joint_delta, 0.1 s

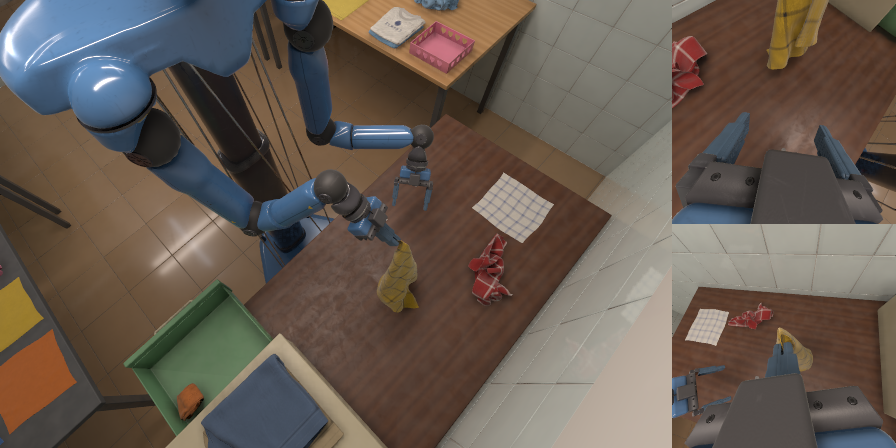R joints -38 12 126 -12 -94 12, 505 52 423, 66 24 -71, 34 -94 0, 2. L joints 36 -8 105 41 -97 -88, 406 274 187, 37 -55 -75, -83 -55 0, 94. Torso joints 836. Base. Camera 686 -232 1232, -35 24 -90, 70 71 -8

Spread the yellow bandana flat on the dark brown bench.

R500500499500501500503 L477536446533491475460 B500500500
